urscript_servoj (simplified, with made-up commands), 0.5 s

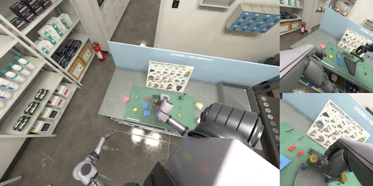R joints -34 5 115 -32 -65 73, 249 -377 155, 2 -1 -100, 50 -87 1, 19, tips 15 29 124, 22 63 125, 5 63 125, -12 43 55, -28 40 51. L joints -14 6 120 60 -90 8, 298 93 244, -50 -67 -55, -86 47 21, 96, tips 15 12 123, 26 -105 124, 5 -106 125, -16 -106 122, -40 -102 103. Torso joints 752. Base. Head -48 66. Camera 200 -44 962, 27 -30 -91, -74 -67 0
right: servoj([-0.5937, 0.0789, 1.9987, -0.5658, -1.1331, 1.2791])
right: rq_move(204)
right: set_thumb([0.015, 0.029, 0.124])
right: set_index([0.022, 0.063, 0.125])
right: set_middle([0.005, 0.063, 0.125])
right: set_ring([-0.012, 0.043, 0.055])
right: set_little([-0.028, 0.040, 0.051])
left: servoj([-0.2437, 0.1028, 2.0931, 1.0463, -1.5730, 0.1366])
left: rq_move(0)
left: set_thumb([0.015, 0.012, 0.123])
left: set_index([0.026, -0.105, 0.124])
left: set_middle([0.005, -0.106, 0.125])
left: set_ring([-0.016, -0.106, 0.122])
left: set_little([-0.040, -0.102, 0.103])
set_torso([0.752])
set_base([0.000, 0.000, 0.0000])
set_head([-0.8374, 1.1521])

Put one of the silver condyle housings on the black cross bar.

right: servoj([-0.5912, 0.0775, 1.9751, -0.5718, -1.1147, 1.2910])
right: rq_move(244)
right: set_thumb([0.017, 0.043, 0.120])
right: set_index([0.022, 0.056, 0.123])
right: set_middle([0.005, 0.057, 0.123])
right: set_little([-0.027, 0.040, 0.051])
